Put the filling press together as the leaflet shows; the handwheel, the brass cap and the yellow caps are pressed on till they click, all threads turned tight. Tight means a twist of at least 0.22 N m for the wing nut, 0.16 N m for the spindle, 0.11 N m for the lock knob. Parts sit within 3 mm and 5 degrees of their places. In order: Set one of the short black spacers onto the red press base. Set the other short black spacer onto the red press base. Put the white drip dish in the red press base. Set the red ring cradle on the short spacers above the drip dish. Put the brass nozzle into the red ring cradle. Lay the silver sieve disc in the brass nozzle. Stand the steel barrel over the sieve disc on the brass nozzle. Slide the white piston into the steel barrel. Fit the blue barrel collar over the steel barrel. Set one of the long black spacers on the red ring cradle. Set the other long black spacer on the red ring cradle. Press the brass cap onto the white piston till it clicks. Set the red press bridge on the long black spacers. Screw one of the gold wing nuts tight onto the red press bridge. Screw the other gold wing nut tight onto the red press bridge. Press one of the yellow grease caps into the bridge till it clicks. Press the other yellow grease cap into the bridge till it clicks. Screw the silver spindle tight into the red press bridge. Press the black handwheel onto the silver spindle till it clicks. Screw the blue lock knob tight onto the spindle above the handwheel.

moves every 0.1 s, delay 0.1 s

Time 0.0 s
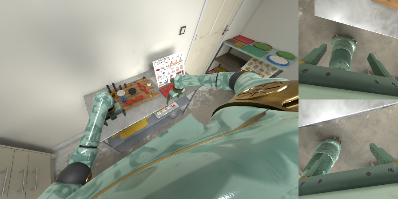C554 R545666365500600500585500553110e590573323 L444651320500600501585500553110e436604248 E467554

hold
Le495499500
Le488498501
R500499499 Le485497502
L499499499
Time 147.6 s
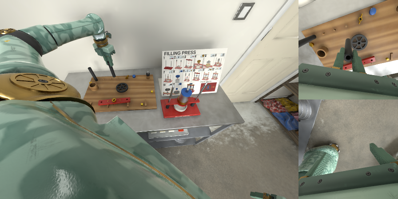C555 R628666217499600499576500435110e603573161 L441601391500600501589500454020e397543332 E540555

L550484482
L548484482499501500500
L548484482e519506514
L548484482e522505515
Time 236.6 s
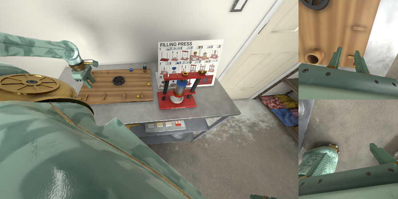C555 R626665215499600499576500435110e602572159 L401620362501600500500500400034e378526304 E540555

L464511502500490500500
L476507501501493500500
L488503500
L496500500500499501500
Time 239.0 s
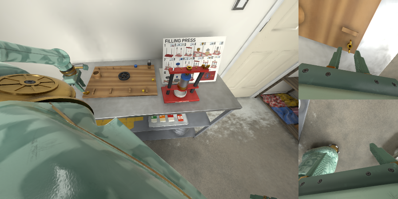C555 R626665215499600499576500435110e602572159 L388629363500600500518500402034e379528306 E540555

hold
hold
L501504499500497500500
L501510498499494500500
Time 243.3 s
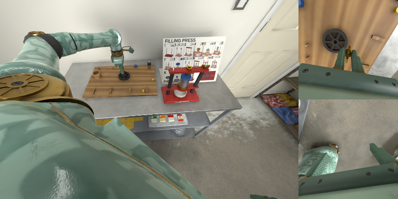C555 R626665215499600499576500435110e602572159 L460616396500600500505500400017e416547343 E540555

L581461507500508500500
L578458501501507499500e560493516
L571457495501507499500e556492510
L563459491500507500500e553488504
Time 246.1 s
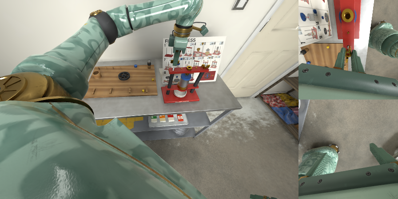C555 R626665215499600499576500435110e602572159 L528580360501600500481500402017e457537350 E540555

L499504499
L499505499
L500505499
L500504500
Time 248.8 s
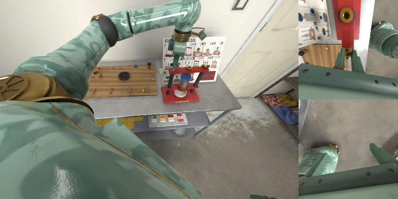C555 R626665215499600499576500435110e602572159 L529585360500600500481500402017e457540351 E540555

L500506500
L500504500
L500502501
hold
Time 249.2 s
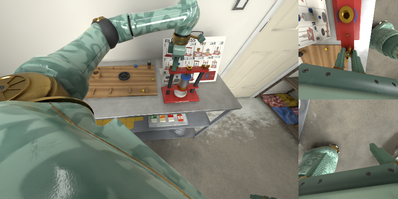C555 R626665215499600499576500435110e603572159 L529586360500600500481500402017e457541351 E540555

hold
L500501501500520499500
L500501501500539499500
L500501501500545500500
L500501501500546500500
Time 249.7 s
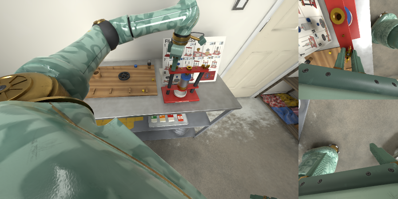C555 R626665215499600499576500435110e602572159 L528586360500600499439499421017e458544350 E540555

L500501501500546499500
L500501501500543499500
L500501502500527499500
L501501502500510500535
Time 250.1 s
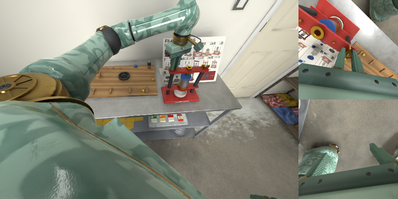C555 R626665215499600499576500435110e602572159 L528586360500600499407500464017e458548350 E540555

L501501502501502500500
hold
hold
hold
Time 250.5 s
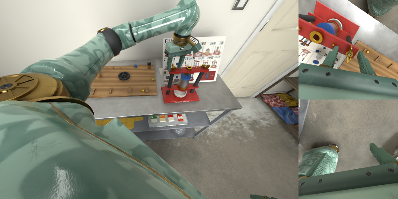C555 R626665215499600499576500435110e602572159 L529586360500600500405500468052e459548350 E540555

hold
hold
L500493499
L499488498
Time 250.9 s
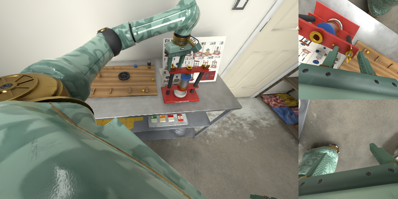C555 R626665215499600499576500435110e602572159 L529584360500600500405500467052e459547350 E540555

L494491497
L490497494
L493499487500497500500e492501501
L497499481500494500500e496501500
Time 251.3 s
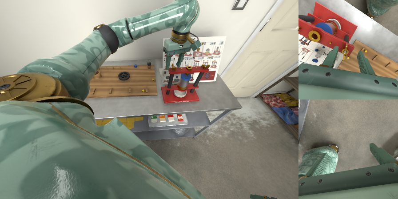C555 R626665215499600499576500435110e603572159 L526583356500600500406500465052e456546350 E540555

L495500481499493500500
L490500485499492500500
L485500494500492500500
L483500502500493500500
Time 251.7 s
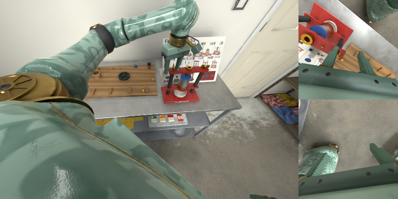C555 R626665215499600499576500435110e602572159 L522583351501600500411500455052e451545351 E540555

L484500510500493501500
L487500516499493501500
L494500519500492500500
L501500519500492500500
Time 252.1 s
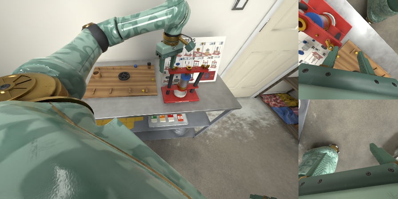C555 R626665215499600499576500435110e603572159 L518584358500600499417500445052e447545351 E540555

L509499513500492500500
L515499507501492500500
L520499499501493500500
L520500491500493500500
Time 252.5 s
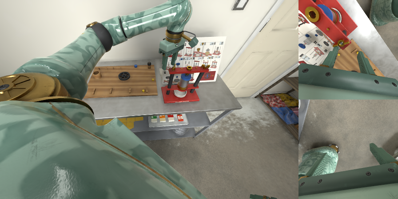C555 R626665215499600499576500435110e602572159 L523584360500600499423499437051e453544351 E540555

L517500483500493500500
L512499479500493500500
L504499479500493500500
L496500482500493499500
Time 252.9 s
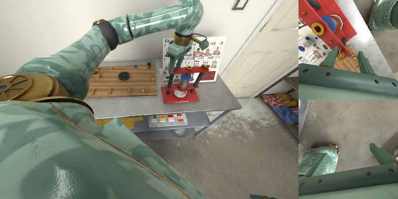C555 R626665215499600499576500435110e602572159 L528584352500600499430499428052e457542350 E540555

L488500488500493499500
L483500494500493500500
L481499503500493500500
L483499510499493500500
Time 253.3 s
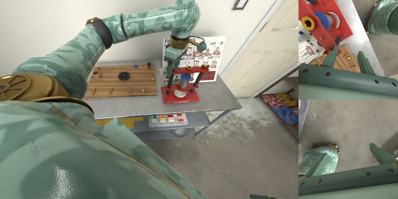C555 R626665215499600499576500435110e602572159 L522584350501600500438500421052e450541351 E540555

L488500515499492501500
L494500517500492501500
L504500516500493500500
L512500513500493500500
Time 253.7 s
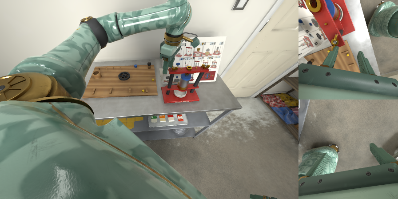C555 R626665215499600499576500435110e602572159 L520584356500600499447499415051e449541351 E540555

L518500507501492500500
L522500499501492500500
L522499491500493500500
L519499485500493500500
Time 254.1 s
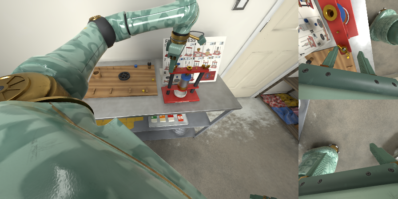C555 R626665215499600499576500435110e602572159 L528584356499600499458499409052e457540350 E540555

L511500482500493499500
L502500482500493499500
L493499485500493500500e494501501
L487499488500493500500
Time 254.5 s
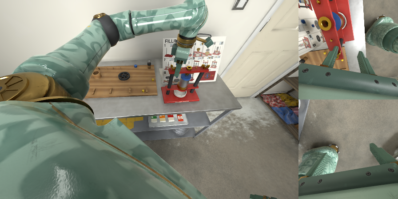C555 R626665215499600499576500435110e602572159 L530584349500600500469500405052e458539350 E540555

L482500495500493500500
L480500503500493500500
L483500510499493500500
L489499514499493500500
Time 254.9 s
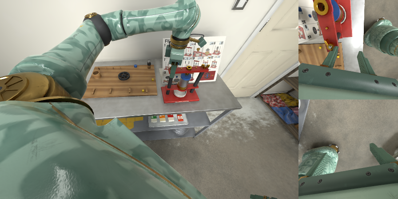C555 R626665215499600499576500435110e603572159 L522584350501600499480499402052e450539351 E540555

L498500516500492501500
L506500516501492501500
L514500513500492500500
L520500508500493500500
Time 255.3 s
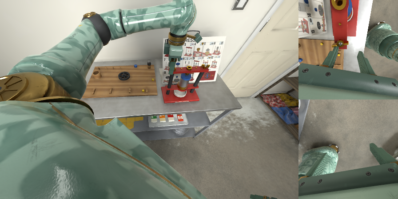C555 R626665215499600499576500435110e603572159 L525584356500600499490499400051e453538351 E540555

L523500501501493500500
L523500494501493500500
L517499487500493500500
L509499484500493499500
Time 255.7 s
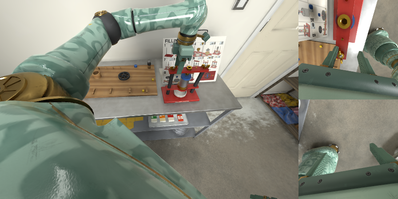C555 R626665215499600499576500435110e602572159 L534584354499600499501499400052e462537350 E540555

L499499483500493499500
L491500484500493500500
L485500489500493500500
L481499495499492500500
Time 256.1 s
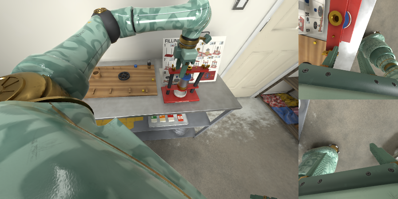C555 R626665215499600499576500435110e602572159 L531584348500600500512500401052e458535350 E540555

L481499502499492500500
L484500509500493500500
L491500514500493500500
L499500517500493501500
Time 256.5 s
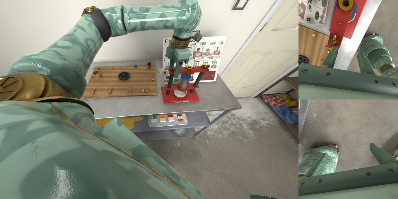C555 R626665215499600499576500435110e602572159 L525584351501600499523499403051e452535351 E540555

L508500518500492501500
L514500516500493500500
L511500510500496500500
L505500503
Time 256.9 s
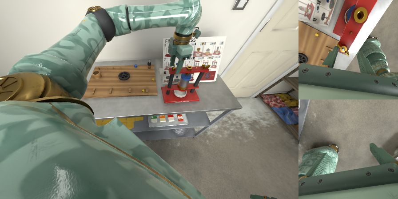C555 R626665215499600499576500435110e602572159 L529584357499600499532499405052e457535350 E540555

hold
L500499499501500499500
hold
hold
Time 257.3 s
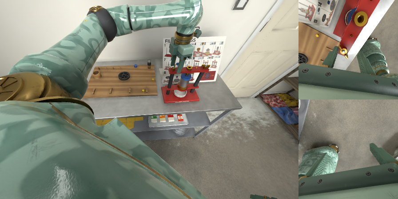C555 R626665215499600499576500435110e602572159 L530584357500600500533500405052e457535350 E540555

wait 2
L498499505500516500500
L496499510500532500500
L497500508500537500500
L498500503500537500500
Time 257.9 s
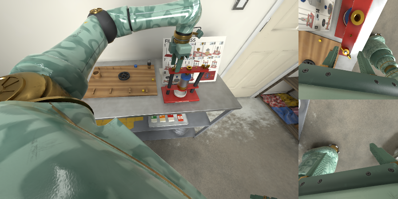C555 R626665215499600499576500435110e602572159 L529584360500600499495499400052e457537350 E540555

L500499500500537499500
L500500499500534499500
L499500499501521500500
L499500500501507500475
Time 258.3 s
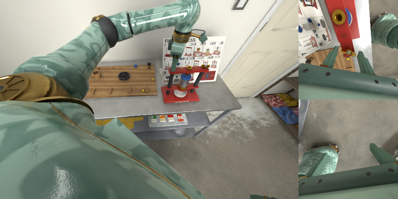C555 R626665215499600499576500435110e602572159 L529584360500600499453499412052e457541350 E540555

L500499500
hold
hold
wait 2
L500499501500522500500
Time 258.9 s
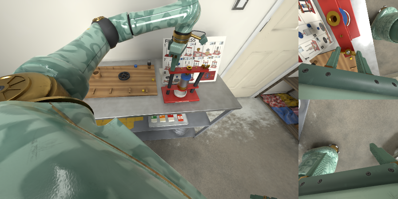C555 R626665215499600499576500435110e602572159 L529584360500600499450499413041e457541351 E540555

L500500501500544500500e503514499
L500500501500552499500
L500500501500553499500
L500500501501554499500
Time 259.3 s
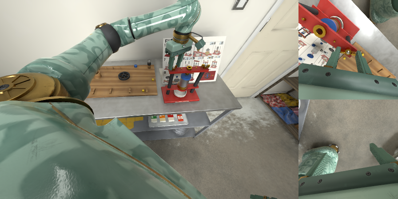C555 R626665215499600499576500435110e602572159 L528584359500600499405499469041e459546350 E540555

L501500502501551499500
L501500502501538499500e504514497
L501500502501525499500
L502500502500519498500
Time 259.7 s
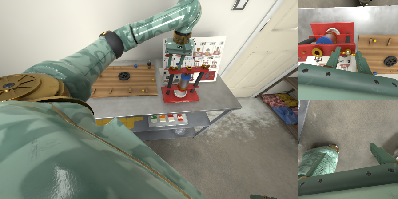C555 R626665215499600499576500435110e603572159 L528584360499600499405499530041e461551349 E540555

L502500502500518498500e499500500
L502500501501518499500
L501500501501517499500
L502500501500511499500
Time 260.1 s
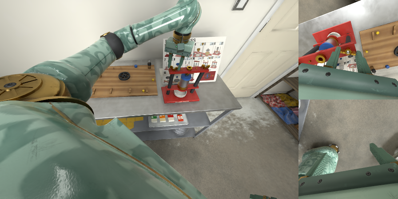C555 R626665215499600499576500435110e603572159 L528585360500600499413500549041e460552349 E540555

hold
hold
hold
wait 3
L501499500501508500500
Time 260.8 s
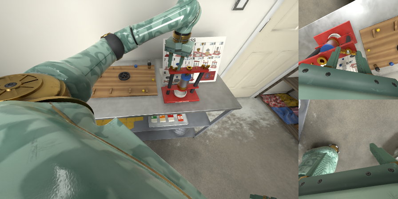C555 R626665215499600499576500435110e603572159 L528585360500600499415500552041e461552349 E540555

L501499500501514499500e499497501
L502499500500511499500
hold
hold
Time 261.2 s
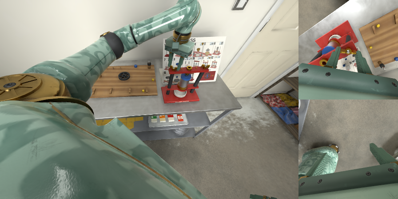C555 R626665215499600499576500435110e602572159 L528584360500600499422500563040e460551349 E540555

L501499499500501499512
hold
hold
L500500500
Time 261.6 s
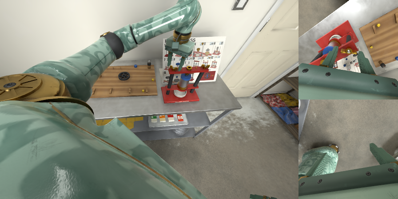C555 R626665215499600499576500435110e602572159 L529584360500600499423500564052e460551349 E540555

hold
hold
hold
L499489499
L499480500500499500500
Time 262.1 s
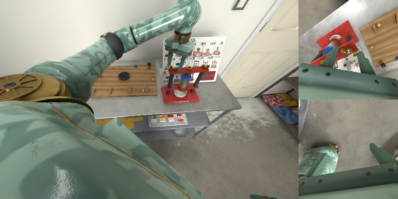C555 R626665215499600499576500435110e602572159 L529583360500600499423501564052e460550349 E540555

L497481503500494500500
L494488507500489501500
L491495512500485500500
L489499515500483500479
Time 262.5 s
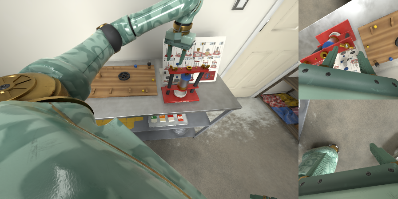C555 R626665215499600499576500435110e602572159 L526577363500600500414500551052e458545350 E540555

L487502517500483500500
L486504519500483500500
L486507518500482500500
L487508516500482500500
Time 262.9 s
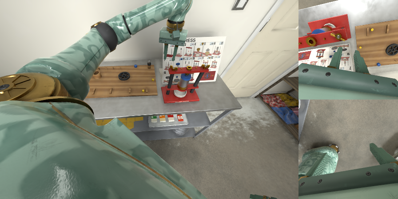C555 R626665215499600499576500435110e602572159 L520580372500600499403500523031e454544351 E540555

L488511515501483500500
L490513514501483500500
L491515513500483500500
L491516512500483501500
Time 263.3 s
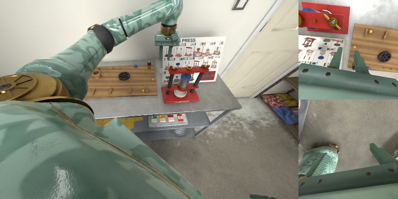C555 R626665215499600499576500435110e602572159 L516586378500600500400500497031e451547351 E540555

L491518511500483501500
L492519510500483500500
L493520509500483500500
L493520509500483500500
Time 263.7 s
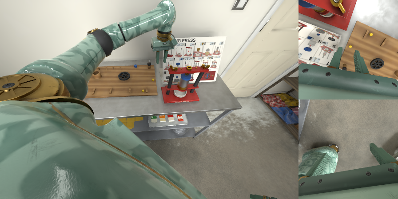C555 R626665215499600499576500435110e602572159 L513594382500600499403499474031e449550350 E540555

L493521509501483500500
L493521509501483500500
L493521508500483500500
L493522508500483500500
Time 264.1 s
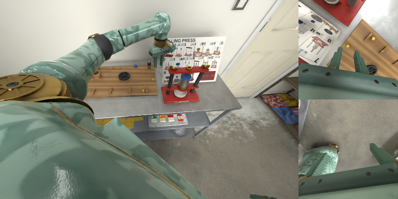C555 R626665215499600499576500435110e602572159 L510603386500600499413499450031e448554350 E540555

L494522508500483500500
L494522508500483500500
L494521508501483500500
L494522508501483500500
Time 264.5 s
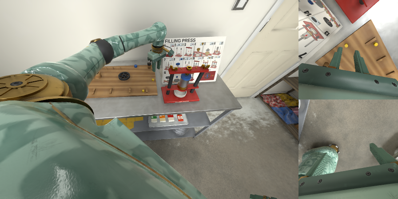C555 R626665215499600499576500435110e602572159 L507614390500600500432499427031e448558349 E540555

L494522508500483500500
L494522507500483500500
L494521506501483500500
L495519506501485500500
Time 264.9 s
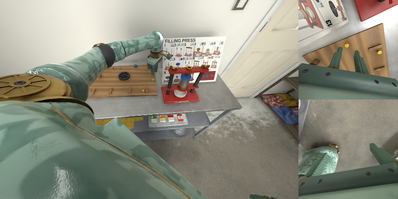C555 R626665215499600499576500435110e602572159 L505623393500600500451500413031e449561348 E540555

L497517503500489500500
L499514501500494500500
L500508500
L500502500
